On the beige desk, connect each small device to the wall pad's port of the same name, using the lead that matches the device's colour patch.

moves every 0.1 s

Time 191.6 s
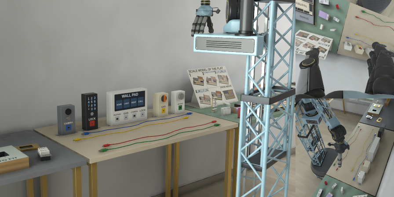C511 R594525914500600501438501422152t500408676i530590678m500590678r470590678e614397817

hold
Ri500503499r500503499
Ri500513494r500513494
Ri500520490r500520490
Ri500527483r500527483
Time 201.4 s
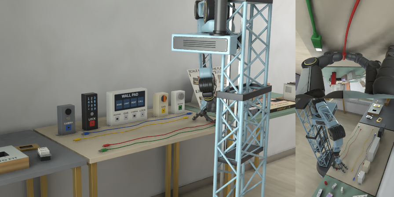C511 R605660863524590537426492566006t500482656i530626656m500511660r470610669e587491880

Rr500508494
Ri500499501r500508494
Ri500497503r500508494
Rr500508493
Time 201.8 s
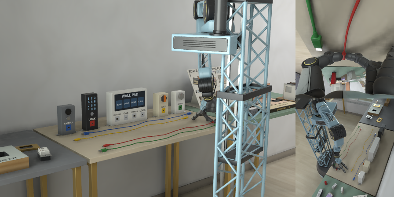C511 R605660863524590537426493566006t500482656i530627655m500511660r470616665e586491880

hold
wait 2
R501502500
R501498500
R499492500500497500500
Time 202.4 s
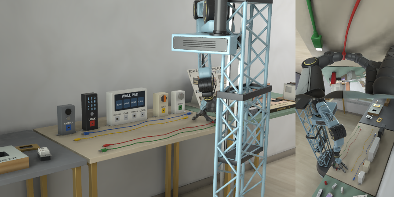C511 R605660863524590537426493566005t500482657i530626656m500511660r470617664e585490880

R495484500500494500500
R484475499500489500500
R472471499500484499500e476474497
R461475498499482499500e468478495
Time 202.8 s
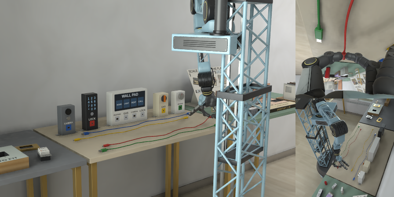C511 R598650863519590540416494554005t500482657i530626656m500511660r470616664e579481879

R454484497499482499500e461486494
R451490497499482500500
R451492497499481500500
R454494497499481500500
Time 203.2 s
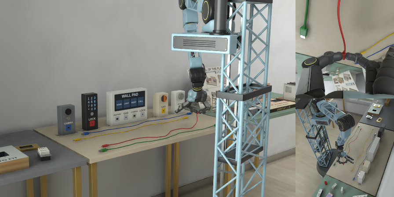C511 R577644862508590542404495529005t500482657i530626656m500511660r470616664e562476876

R456497496500482500500e465496491
R458500497500482500500e468498491
R459500497499482500500e470496490
R459500497499481500500e471496489
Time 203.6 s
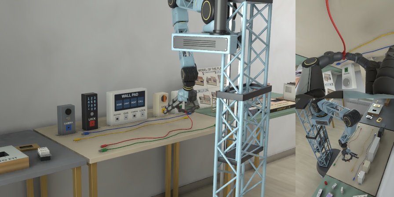C511 R559644860497591542400496502005t500482657i530626656m500511660r470616664e547474872

R459500498499481500500e472496488
R458500498499482500500e472495487
R457500498499482500500e474494487
R456501497500481500500e474494487
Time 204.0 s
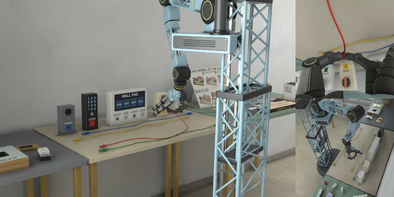C511 R540644859486591539404496474005t500482657i530626656m500511660r470616664e534471866

R455501497500481500500e475495486
R454502497499482500500e475494485
R453504498499482500500e477495486
R454510503499482500500e481502489
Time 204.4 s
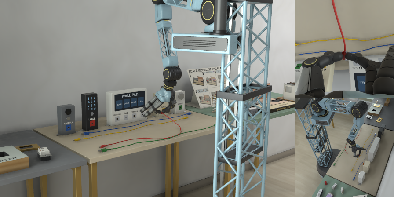C511 R520645858477591533415497448005t500482657i530626656m500511660r470616664e523470859

R457515507499483500500e486508493
R469517510499487500500e493511498
R482516510500492500500e497511501
R493509506
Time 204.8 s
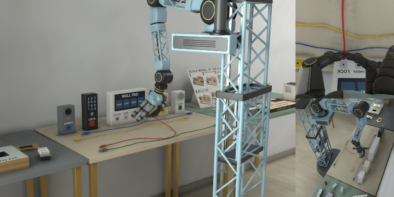C511 R506652861472592527426497432005t500482657i530626656m500511660r470616664e518474857

R498503502
hold
hold
R493497509499499500500
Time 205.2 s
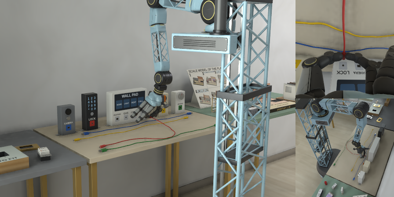C511 R505652862471592527427497432005t500482657i530626656m500511660r470616664e518475858

R485495516
R486496516500499501500
R491498511
R494499508
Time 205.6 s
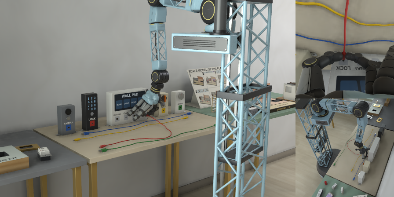C511 R500651868470592526428496431005t500482657i530626656m500511660r470616664e519473858

R495500505
R497500503
R498500503
R498500504
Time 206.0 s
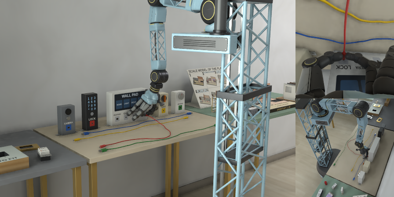C511 R499651869470592526428496431005t500482657i530626656m500511660r470616664e519473858

R497500504
R496499505
hold
R496500505
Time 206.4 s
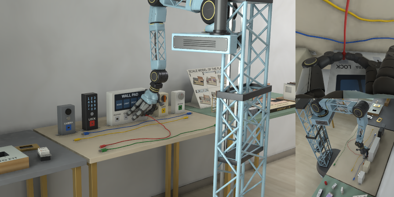C511 R498651869470592526428496431005t500483657i530626656m500511660r470616664e519472858

hold
hold
R498500502t500511493m500480487
R500500501t500500499m500499500r500501500
R500500500t500499500m500501500
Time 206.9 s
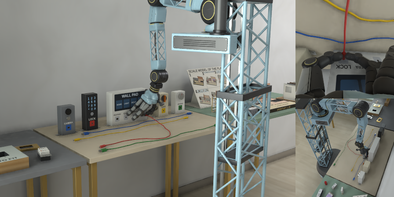C511 R498651869470592526428496431005t500482657i530626656m500511660r470617664e519472858

hold
Rt500499500m500501500r500503498
R501500499t500498500m500501500r500505496
R505501496t500495500m500504500r500499501
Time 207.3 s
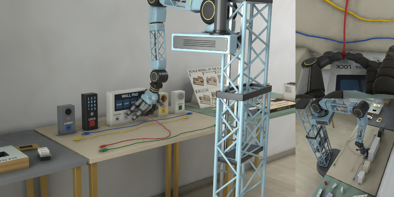C511 R498651869470592526428496431008t500481657i530626656m500512661r470619662e519472858

R509502493499501499500t500497500e504500503
R509503492498501499500t500499501m500505500r500501499
R508504493498500499500t500502501r500505496
R505503495i500499501r500506495
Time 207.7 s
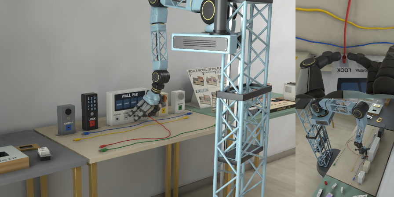C511 R502652866471593525427496432015t500479658i530626656m500517661r470620661e521473859

Rm500500499r500504496
Rr500502498
Rr500502498
Rt500502500m500498500
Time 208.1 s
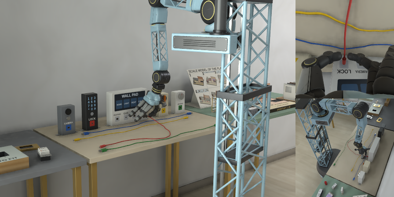C511 R503653866471593524427496431014t500480658i530625657m500517660r470621660e521474859

R500501501t500505500m500495500
R499501501r500503497
Rt500504500m500495500
R499500499t500504500m500495500
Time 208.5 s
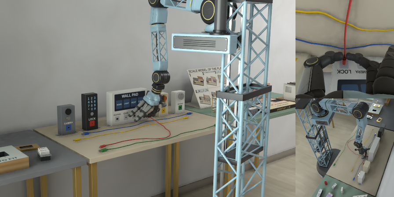C511 R502653866471593524427496431004t500485658i530625657m500512660r470621660e521474859

Rt500504500m500495500
R499500499t500504500m500495500
R498499500t500500499m500499499
R497498501t500508495i500498502m500487492r500501499
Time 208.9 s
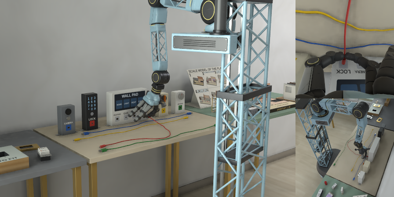C511 R502653866471593524427495431001t500486659i530625657m500510661r470621660e520474858

R496498503t500513491i500494505m500479486r500497502
R494499506t500517489i500491508m500474481r500494505
R493499509t500518488i500492506m500472479r500493505
R492499511t500520487i500492506m500469477r500495503
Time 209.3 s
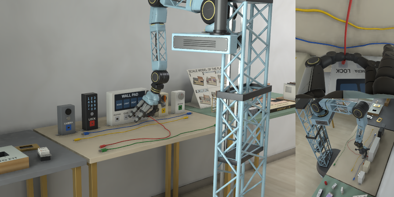C511 R501652866472593524427495432000t500489656i530615665m500508658r470612667e520473858

R490499513t500521485i500492506m500467474r500496503
R489500513t500519487i500492505m500470476r500493505
R489499514t500517489i500493504m500472480r500494504
Rt500515491i500497502m500474483r500499500
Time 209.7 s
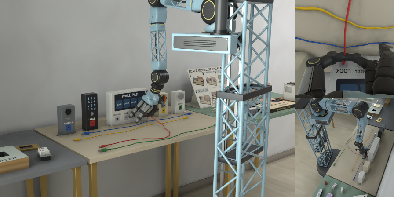C511 R501653867472593524427495432000t500490656i530606671m500507658r470605672e520473858

Rt500513492i500496502m500477485r500504497
Rt500511494i500498501m500480488r500502498
R490499513t500510494i500500499m500482489r500499500
R494500507t500504497i500507495m500490494r500503498
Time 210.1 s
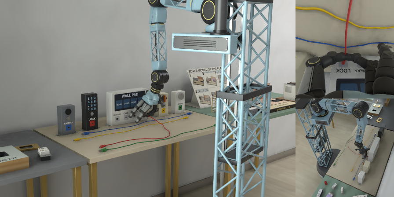C511 R501652867472593524427495432000t500490656i530604671m500507658r470607670e520473858

R499500502t500493500i500515490m500505499r500512492
R500501500t500485502i500516489m500516502r500515489
R502499498t500484503i500513490m500517502r500512491
R506493493499502500500t500489501i500508493m500514502
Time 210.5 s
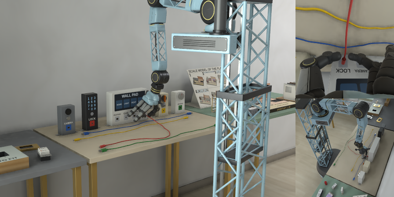C511 R501652866471593524427495432022t500476658i530622659m500522660r470622660e519473858

R511485489500504500500i500504496m500505501r500504496
R521479485500508500500t500499500e502482497
R530477482500512500500m500499500e507481500
R536483489501515500500e511488504
